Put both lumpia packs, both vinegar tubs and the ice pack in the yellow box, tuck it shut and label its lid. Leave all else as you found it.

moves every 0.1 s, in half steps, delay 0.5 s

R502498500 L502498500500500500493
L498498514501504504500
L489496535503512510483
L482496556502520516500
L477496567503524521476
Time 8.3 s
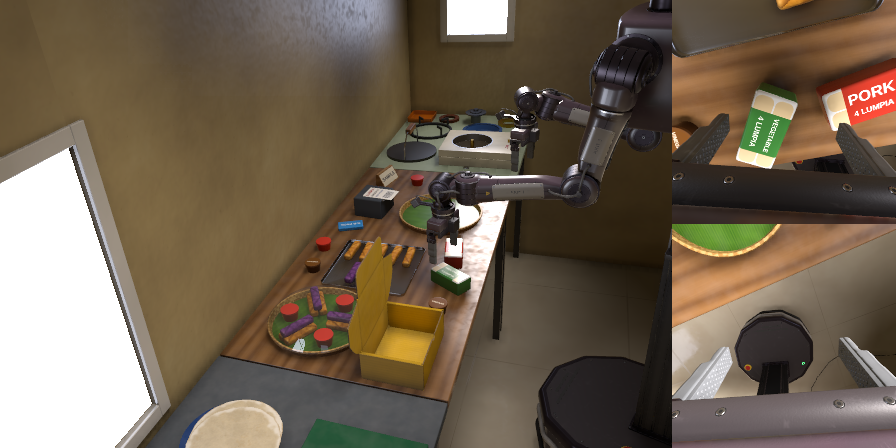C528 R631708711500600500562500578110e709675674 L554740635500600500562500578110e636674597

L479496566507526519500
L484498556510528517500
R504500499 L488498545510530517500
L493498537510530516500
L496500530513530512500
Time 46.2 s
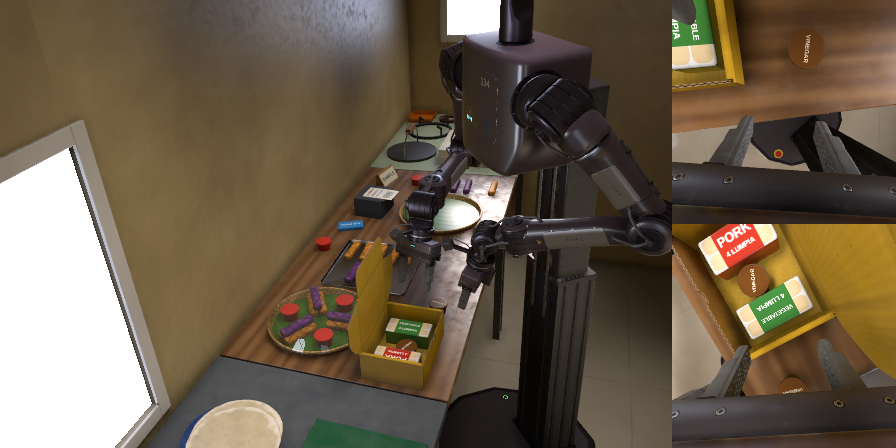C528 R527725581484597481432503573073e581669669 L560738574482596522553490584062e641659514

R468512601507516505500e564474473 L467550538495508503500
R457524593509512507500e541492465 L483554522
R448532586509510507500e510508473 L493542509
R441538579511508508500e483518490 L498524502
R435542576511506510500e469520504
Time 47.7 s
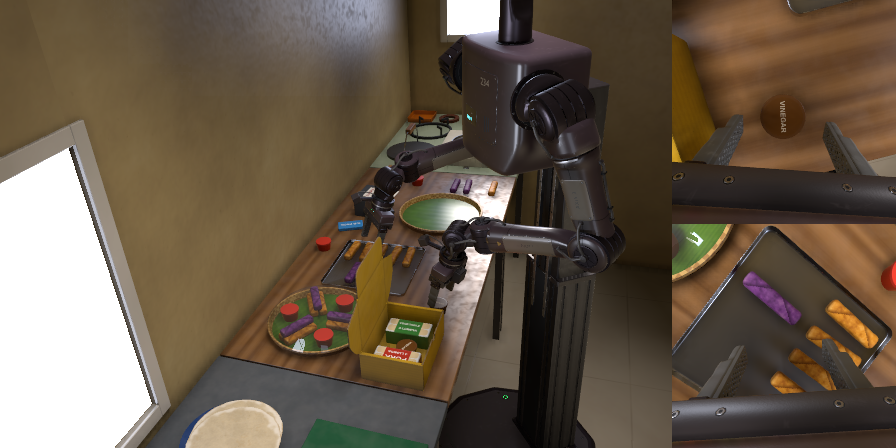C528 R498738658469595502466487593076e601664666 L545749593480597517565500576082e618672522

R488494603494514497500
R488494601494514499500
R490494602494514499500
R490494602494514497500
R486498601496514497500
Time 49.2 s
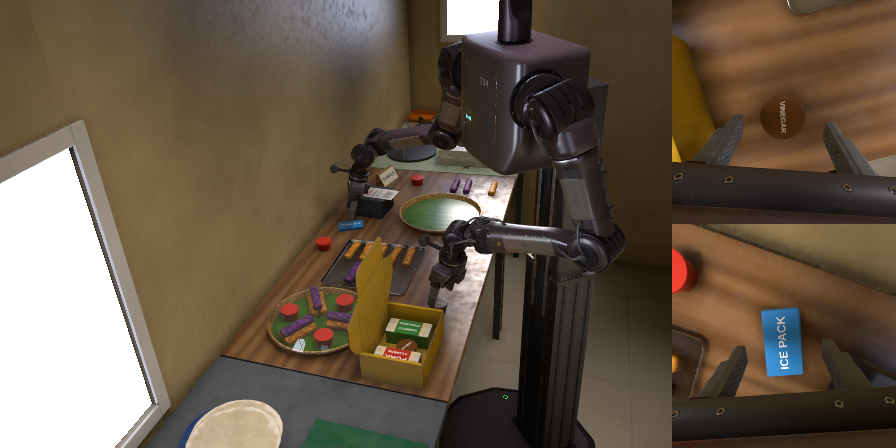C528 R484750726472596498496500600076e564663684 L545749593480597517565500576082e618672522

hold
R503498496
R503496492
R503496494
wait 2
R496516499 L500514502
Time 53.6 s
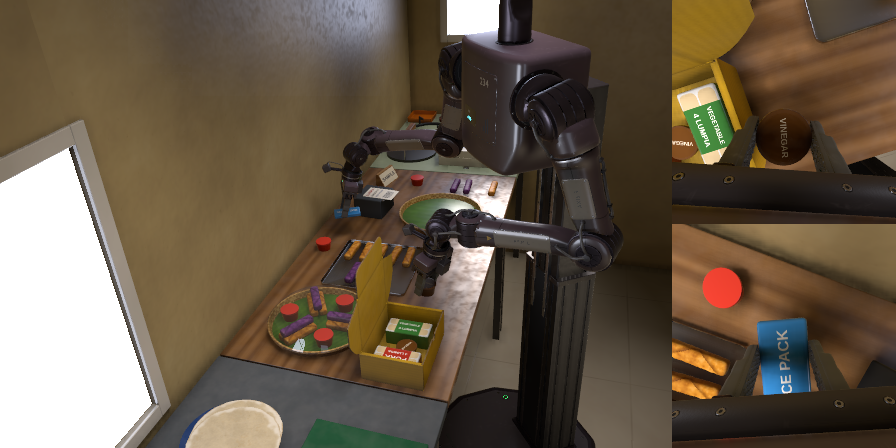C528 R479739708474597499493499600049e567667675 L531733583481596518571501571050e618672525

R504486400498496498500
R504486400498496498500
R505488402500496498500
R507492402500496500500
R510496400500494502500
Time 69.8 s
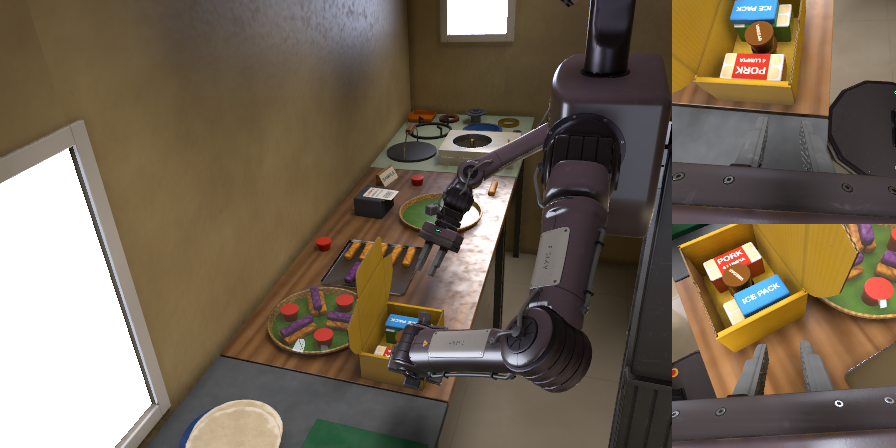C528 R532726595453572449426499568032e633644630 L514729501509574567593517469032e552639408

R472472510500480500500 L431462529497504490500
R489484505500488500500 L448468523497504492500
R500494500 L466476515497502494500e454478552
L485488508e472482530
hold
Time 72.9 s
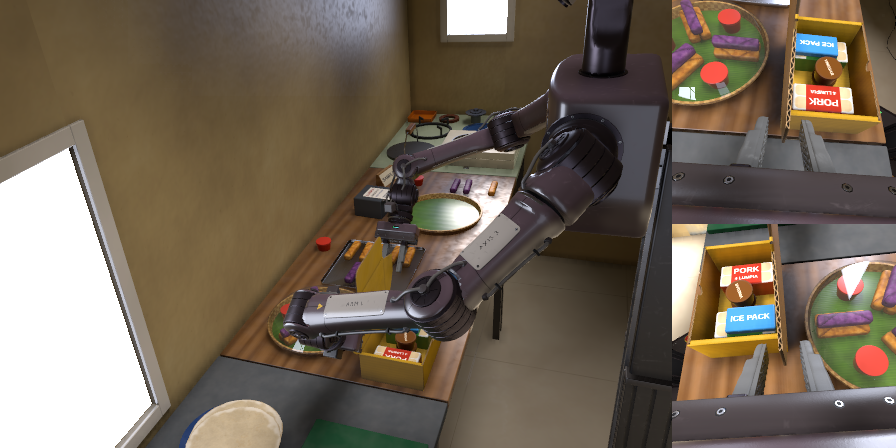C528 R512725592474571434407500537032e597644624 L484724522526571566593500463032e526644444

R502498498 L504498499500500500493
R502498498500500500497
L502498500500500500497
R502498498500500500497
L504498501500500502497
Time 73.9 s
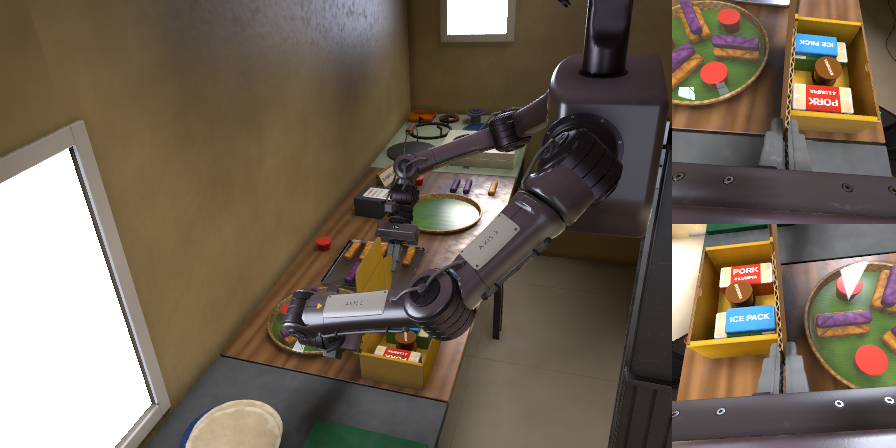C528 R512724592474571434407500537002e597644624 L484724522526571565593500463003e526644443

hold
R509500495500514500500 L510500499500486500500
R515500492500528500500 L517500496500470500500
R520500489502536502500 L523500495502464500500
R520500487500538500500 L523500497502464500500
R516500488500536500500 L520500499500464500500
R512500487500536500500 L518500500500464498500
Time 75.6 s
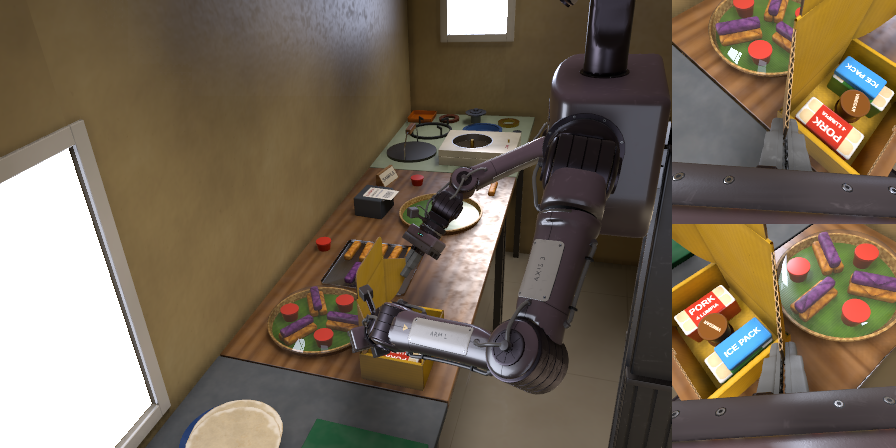C528 R519724586436571469456499590002e635653623 L494724522474571566593501536002e555652418

R503500480500536502500 L514498512502464500500
R502500482500536502500 L514500514502464500500
R500500482499536504500 L514500514504466503500
R503502480501534506500 L514502512503466505500
R503504480501534510500 L516504512507466509500
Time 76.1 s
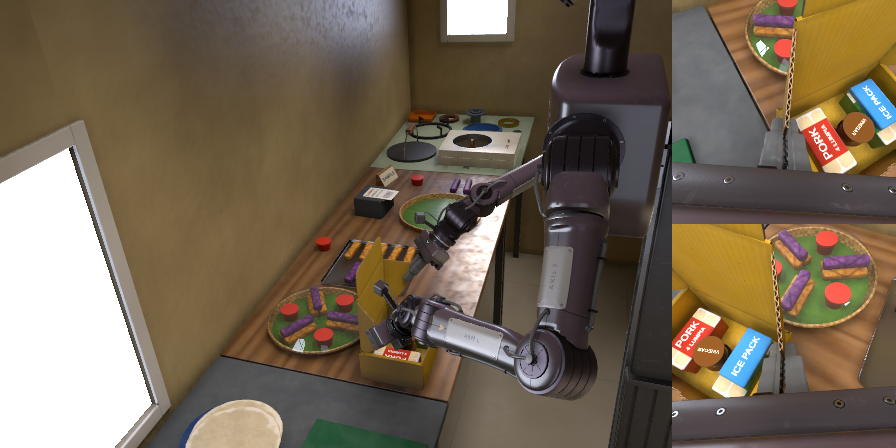C528 R521724581430571493489499599002e640658615 L498724524453571553576501565002e565657420

R505506480502532514500 L519506511509468511500
R509510481503528519500 L519508509510472516500
R510514483505524523500e484520453 L520512505513476520500
R514518488508514529500 L520516501515484526500
R515520492512506532500 L519520497514492530500e515510522
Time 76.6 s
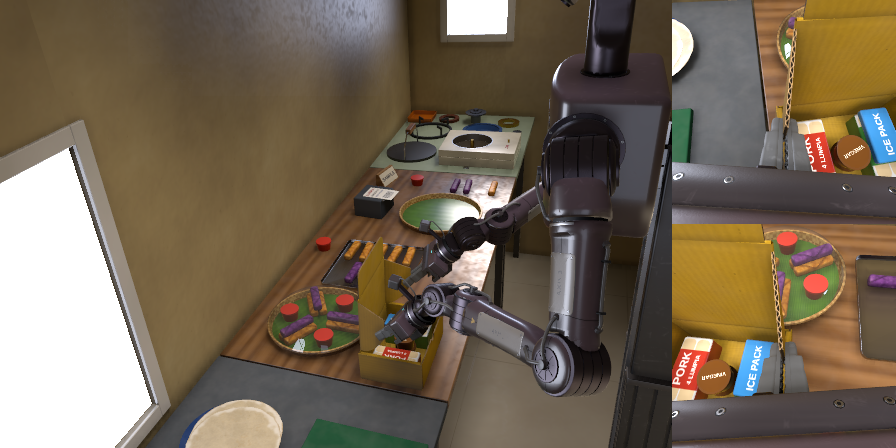C528 R521725577429568516521499598002e640665605 L501725527437568538552501585002e572664427

R517522494514502532500 L517520494512500532500
R517522496514498530500 L515522492512502532500
R515522496514496528500 L513522492510502530500
R513518496513498526500 L511518493508504527516
R508510497508498515500 L509510495506502517500
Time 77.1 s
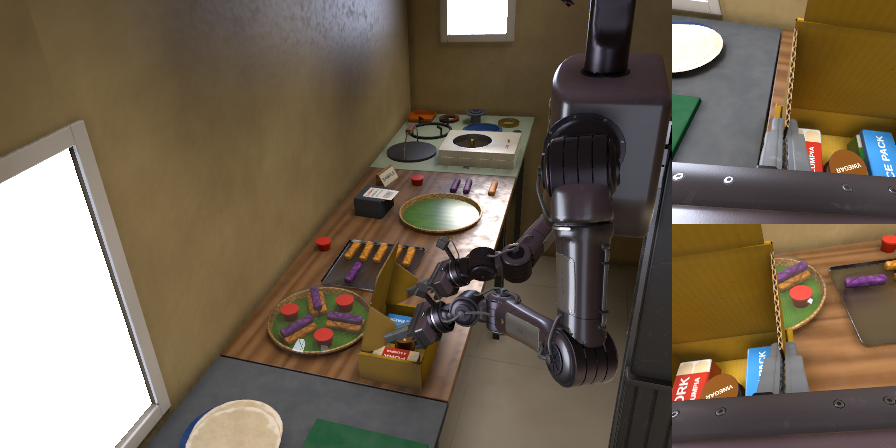C528 R524729573419546535541502591002e636672590 L506729529416546529532498595002e581671440

hold
hold
hold
hold
L504498499
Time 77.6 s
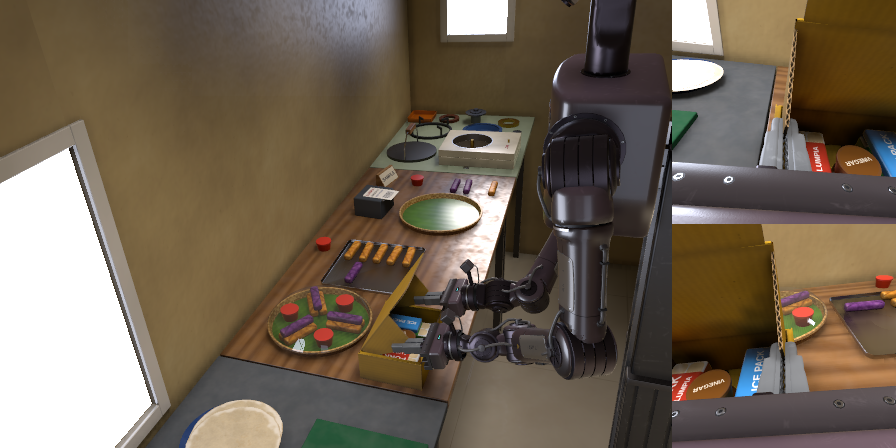C528 R527734572409521537538501593002e634674583 L509734527409521535536499593002e584673446

L521494491
L543490484498502500500
L551484479496506499503
L546478476494512499507
L531476478490520499500
L517474482486528500509
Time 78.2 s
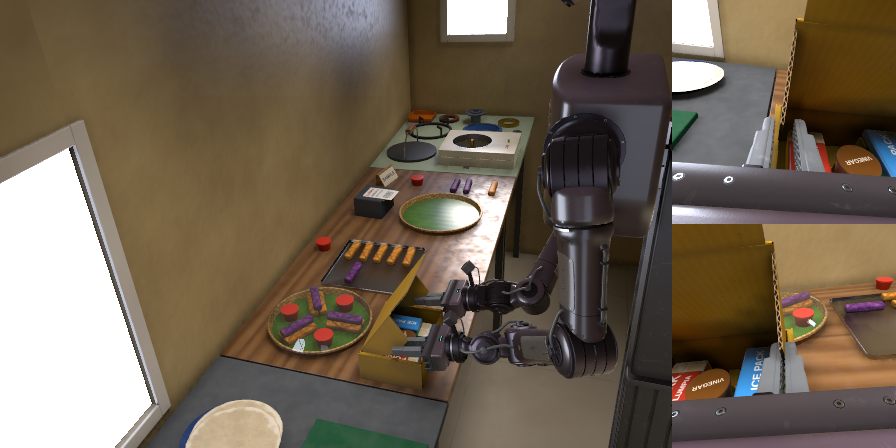C528 R527734572409521537538501593002e634674583 L510734527409521535535499594018e585673445

L512474486484532500500
L510472485482530498507
L510470487482530498500
L510466489484532498505e443442442
L507460493484532498500e441438447
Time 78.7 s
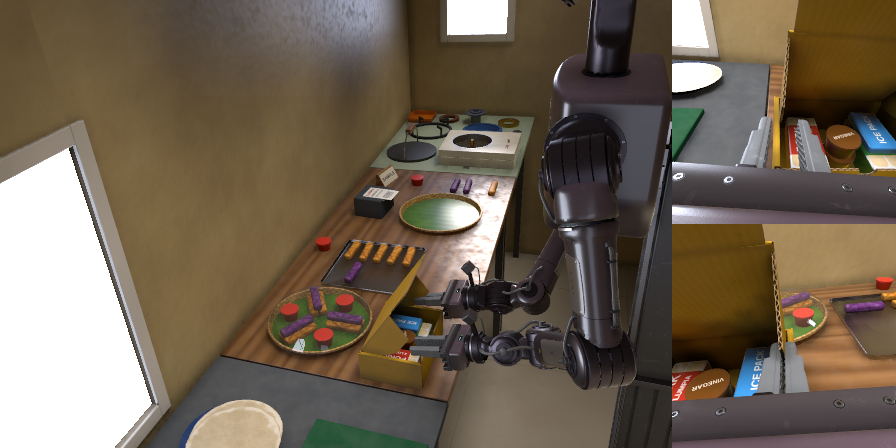C528 R527734572409521537538501593002e634674583 L520729521414524544546505588031e584667429

L503456496484532498505
L497446504484532500500
L492438511484530500505
L492432515484530498500
L489430519482532498506
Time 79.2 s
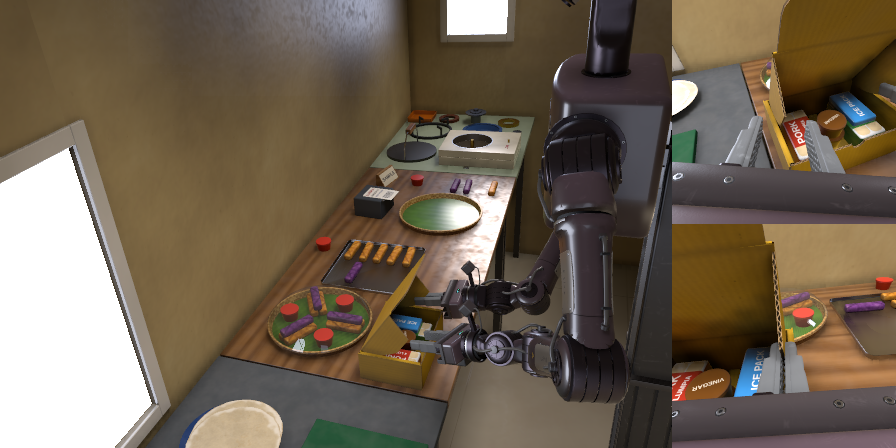C528 R527734572410521537538501593002e634674583 L523722518429534561568516571043e573655415

L489436523482532498500
L490442527484532498503
L489450533484532498500
L489460539482532498500
L490468545482532498500
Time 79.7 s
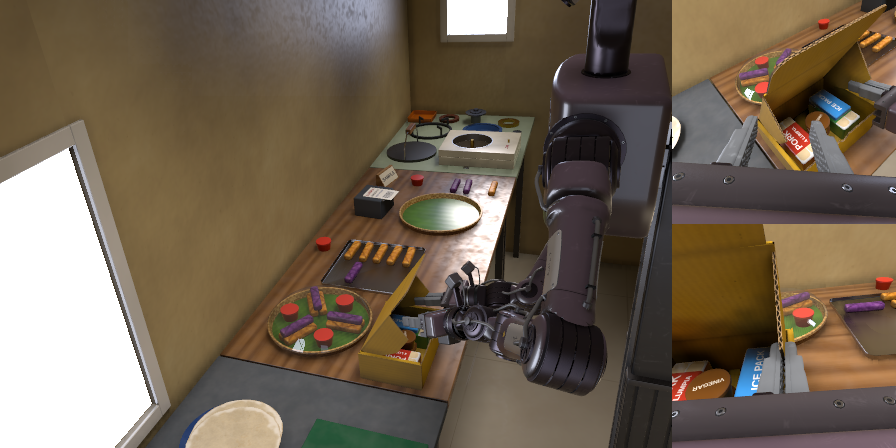C528 R527734572410521537538501593002e634674583 L521704520452547574588524542058e556632403

L489474549482532498500
L489482553482530498500
L488488557482530498500
L490492561482532498500
L492494559482532498500
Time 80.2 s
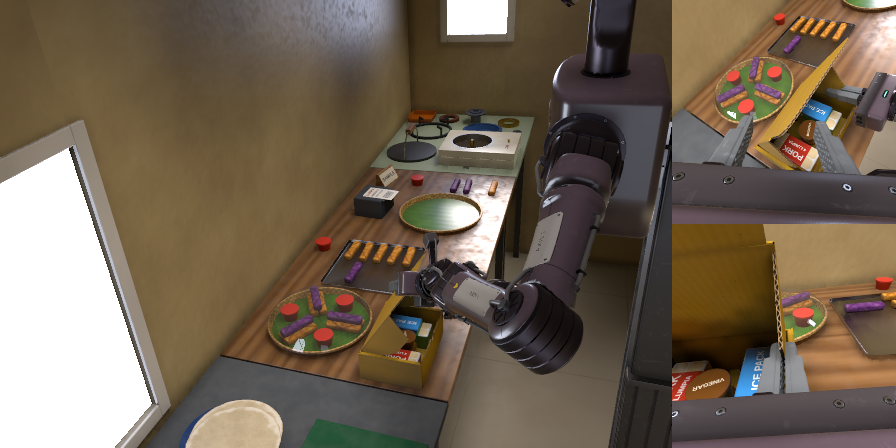C528 R527734572410521537538501593002e634674583 L517691529475560576596527510062e547627405

L493496550484526498500
L495496538488520498500
L499496520
L501498504498504500500
hold
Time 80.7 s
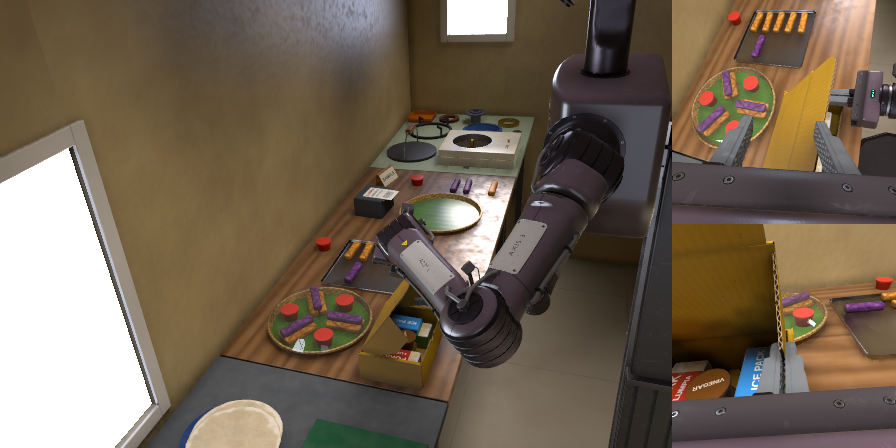C528 R527734572410521537538501593002e634674583 L513687544498572569594524477062e531638427

L502498498
L502502500
L502524502
L504546501
L508552497
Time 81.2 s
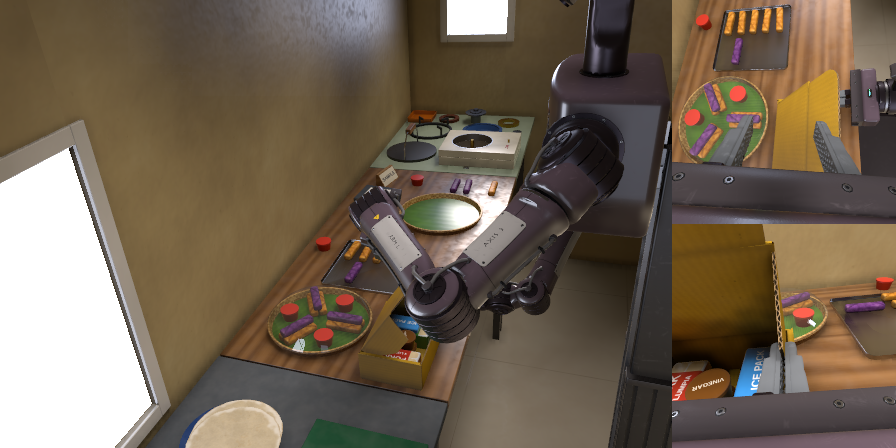C528 R527734572409521537538501593002e635674583 L511686551508577563591521463062e525638436

L513548496e508510499
L519540495498500498500
L525532491
L525534491498500498500
L521540493499500496500
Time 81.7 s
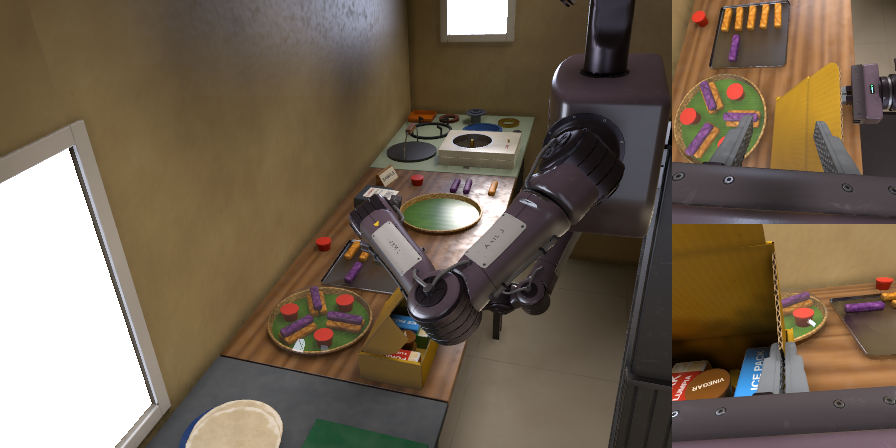C528 R527734572410521537538501593002e635674583 L511693551508577563591521463062e527641436

L513544496497500495500
L506544499496500497500
L500540500498500498500
L498538502498500498492
L498536502498500498500
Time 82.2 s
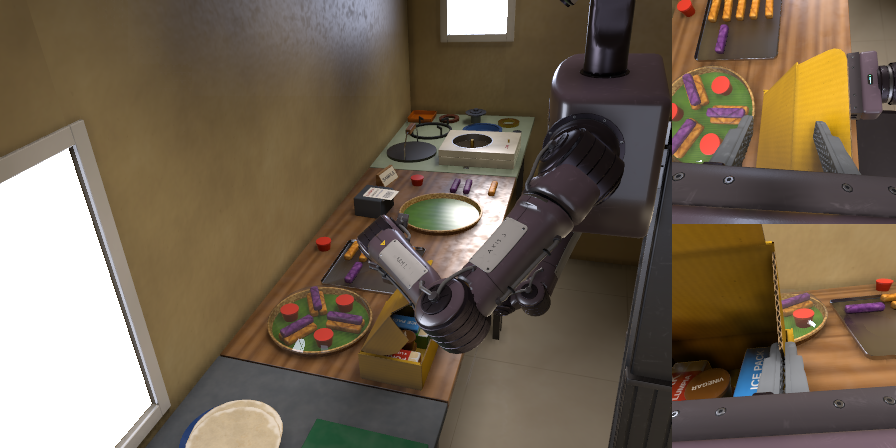C528 R527735572409520537538500593002e634674582 L516703549510577563591518463062e530643434

L500530500498500498492
L496524501498498498500
R502500500500500502513 L494520501
L498514502498500500492
hold
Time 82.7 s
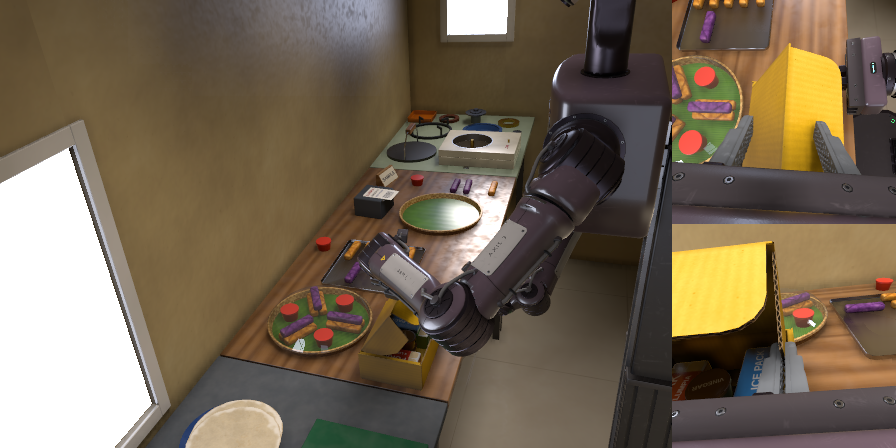C528 R527735572409521537538501593002e634674583 L516713549513578561592514463062e531646437

L498500502500500502492
hold
L502500500500498500495
R506498499
R527492492
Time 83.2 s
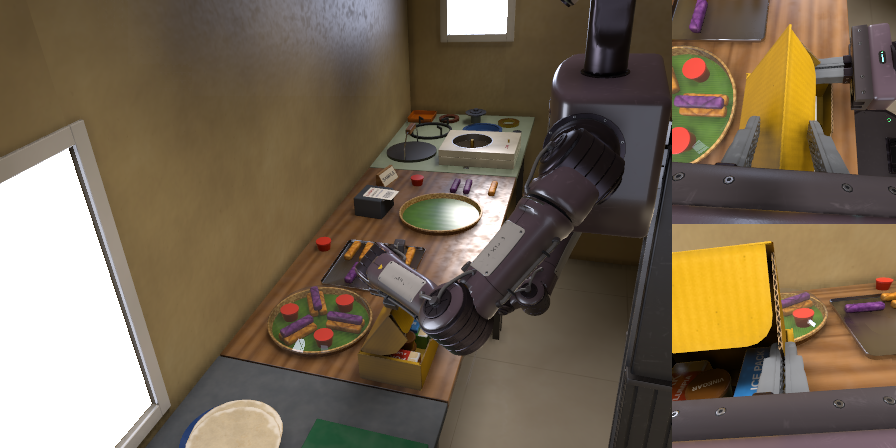C528 R526735572409521537538501593002e634674583 L516718550515578560592511463046e531647439

R551488481
R572484474
R582482475496500497500e546486516 L506502497500500502496
R575486498487498488500 L515510494504500513509
R558490520480496483500 L521518493509502523500
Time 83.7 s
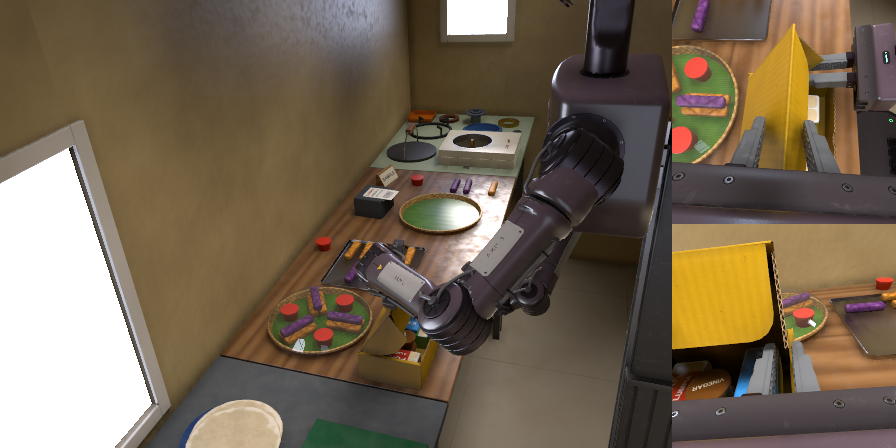C528 R527734571409521537538501593015e636674583 L515718550514578561592511463037e531648439

R532496517 L517514494
R509500505496500497500 L508506497501500504500
hold
hold
L500500500
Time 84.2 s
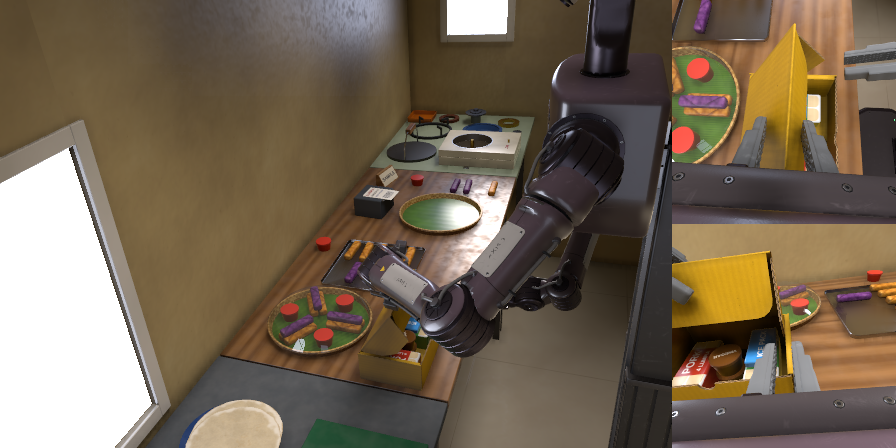C528 R545731567410527535537504593015e647670588 L516719549511578562592516464035e532648437

L502498500
hold
hold
hold
hold
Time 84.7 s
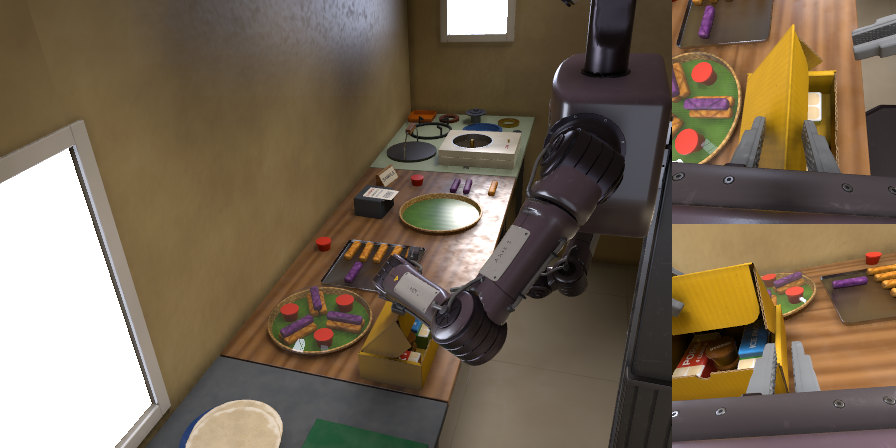C528 R548730569411533533537507593015e650667593 L518721549506576564590523464037e535649434

R514498518487498490500 L510512497506500515500
R525498538474494480500 L519526495512500528500
R532498547471492476500 L523534491512500532500
R532500547471494476500 L519532493512500532500
R528500546473494476500 L517534492512500532500
R526498544473494476500 L515534494512498532500
R525498540475494478500 L513534494512498530500
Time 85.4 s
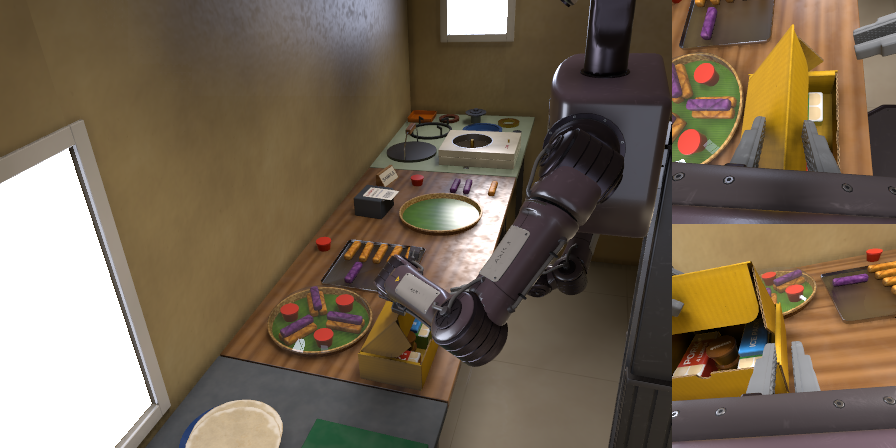C528 R550730572413539529536512592015e653663601 L519722548501574567588531464037e538649431

R522498533478494483500 L511530493511500524503
R514498518487498490500 L511518493501500504500
L511506493492500483508
L511502493488500472500
L513502492486500470512
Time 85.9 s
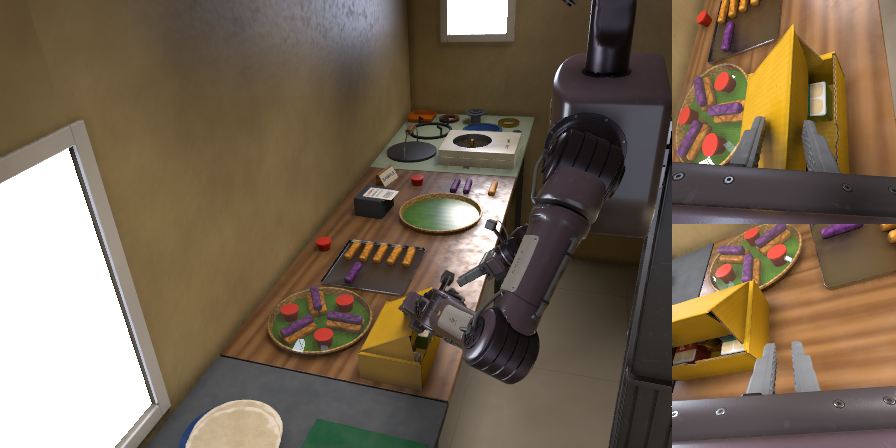C528 R558730584423564510535528589015e657643623 L524731547480563575575560470038e548654427

L509502493488500470500
L511506493488500470500
L513512494488500470500
L515516494488500470500
L513520494489500476500
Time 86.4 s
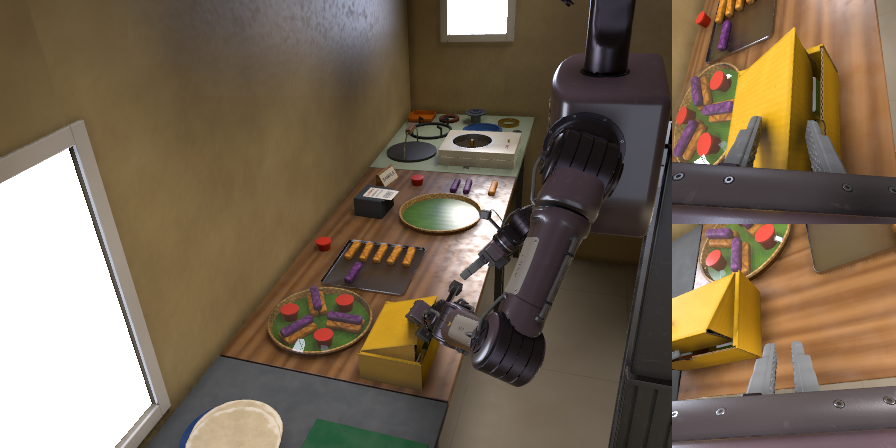C528 R560730588428569504536533587015e656638627 L527734546485567573579553468051e546654427

L509524495492500483503
L506526497495500489500
L506522497497502494500
hold
L502502498500500500500
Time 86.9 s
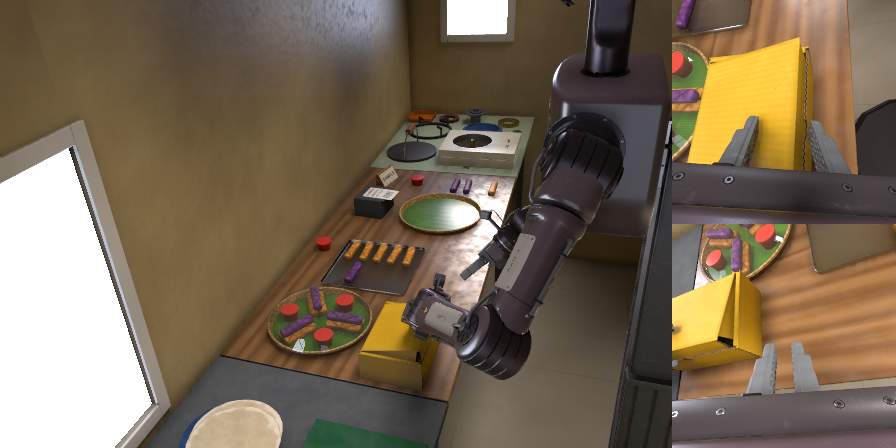C528 R560730588428569504536533587015e656638627 L529737544504576565590526464051e542654432

hold
hold
hold
hold
R485502518498504500500 L502480498
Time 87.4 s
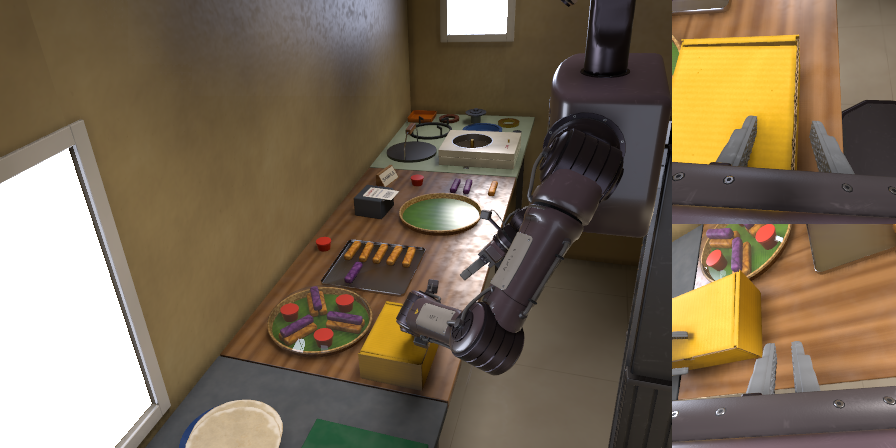C528 R560730588427569504536533587015e656638627 L531742544510577562591518463054e542655435

R467504538496510499503 L500458498
R448506553494514499500 L491444493500494498500
R438508566492518499505 L482446481501488496500e492474471
R433510574492520499500e467516504 L468460465501480496500e497472463
R433510574492522501500 L456474454501470494500
R437508576490522503500 L455480445501466492500
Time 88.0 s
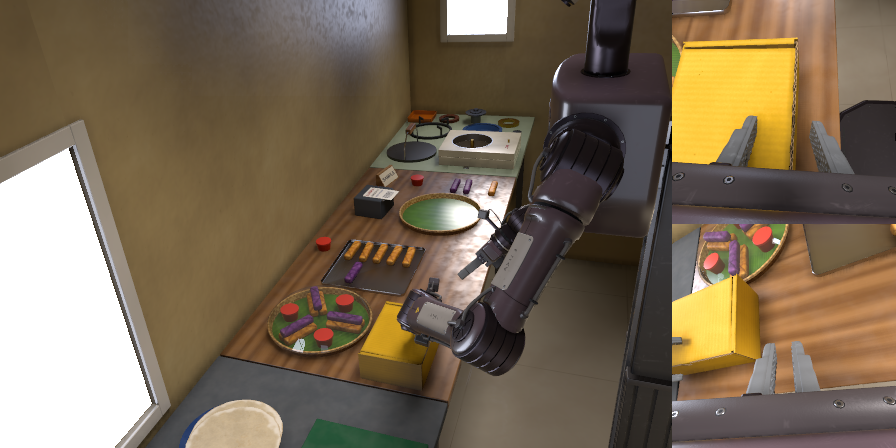C528 R556731592428569506539534586015e655638627 L531738544510578562591518463054e541654433

R445506579488522502504 L453480445501466492500
R454506587487522506500 L453482445501468492500
R463506592489524509500 L455484445501468492500
R476506598486524512500 L453484447499466492500
R486504601486524516500e486506498 L453484447499466492500
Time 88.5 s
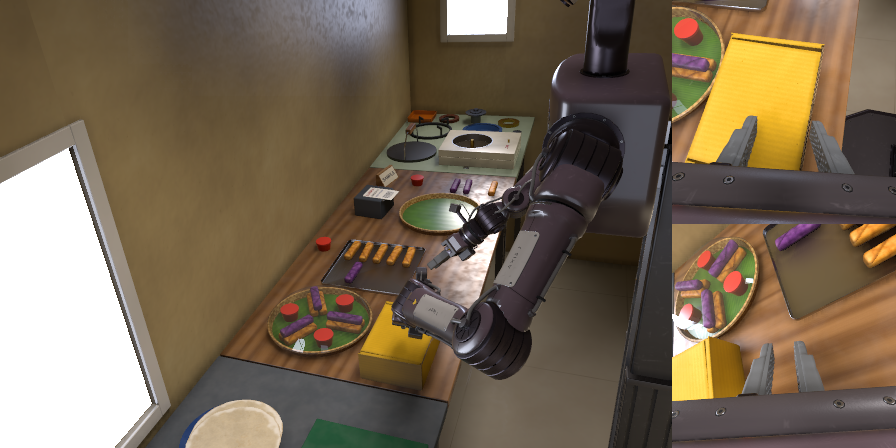C528 R538734612429569513554541573020e648644627 L521728534500577564598513485054e542647422

R500504601485524518500e490504499 L453484445501468494500
R508502600487524520500 L457484446501468494500
R519500597487524520500 L464486457501474494500
R529498597487522522500 L474490466501480496500
R538500592487524522500 L487494480
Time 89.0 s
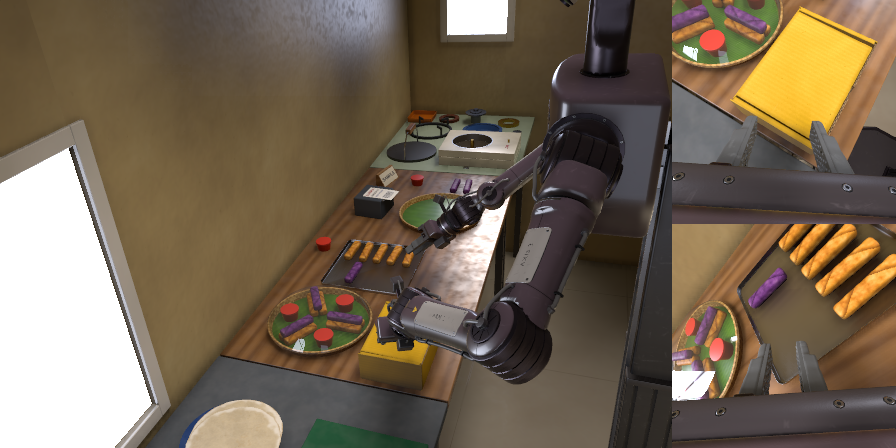C528 R529736639427565521564555553024e643647626 L507723519486578561599505517054e545639413

R545498587485526520500
R553496582485526518500 L500500500500500500500
R560494577485526518500e509502495
R569494568484528516500
R578492563484528516500 L502498498
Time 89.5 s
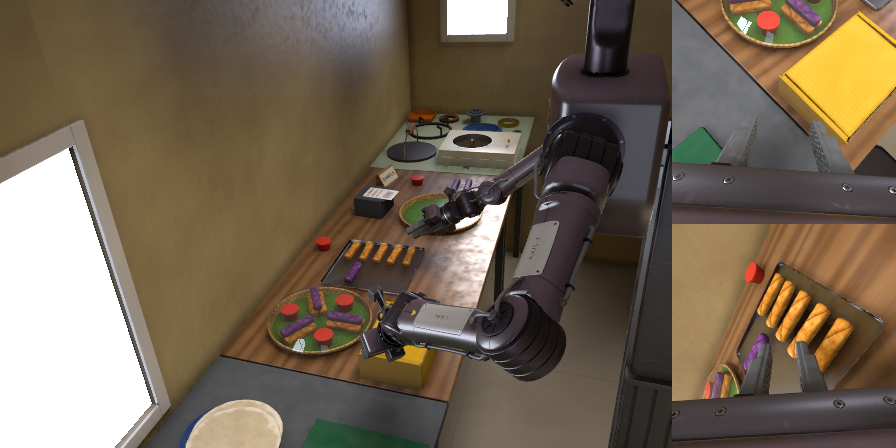C528 R533736664421554529561572533024e643649625 L499720509477578558593500537054e547633408

R585492554484528514500
R591492545484528512500
R595490541484528510500
R596488537485528508500e541480498
R590490533487526508500e538484491
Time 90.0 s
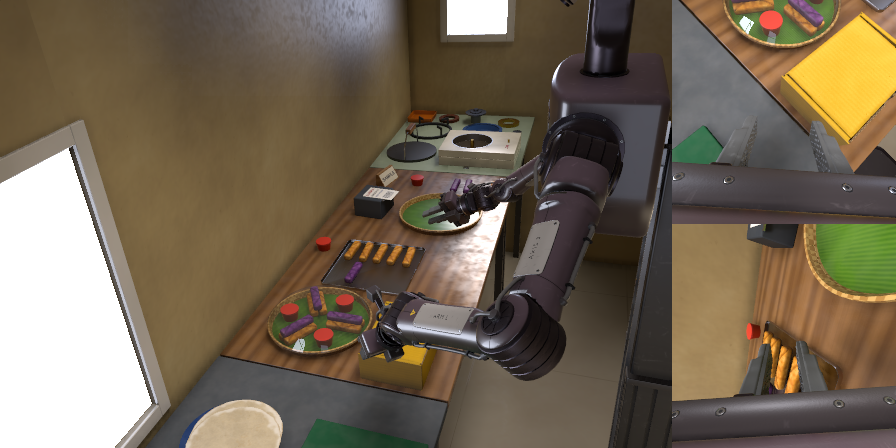C528 R552735687422545543551586503024e648650622 L498720509477578558593500537054e547633408

R583492528487524508500e536498477
R566492521489518507500e528506474
R546494514494512503500e519506478
R523496507498508502500
hold
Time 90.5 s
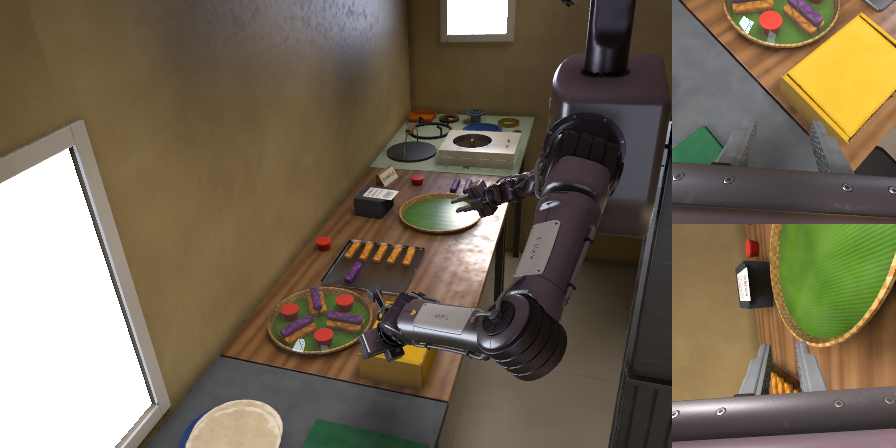C528 R575733697430546555542589479024e657646620 L499720509477578558593500537054e547633408

R500498498500500500500
hold
hold
hold
L501498496
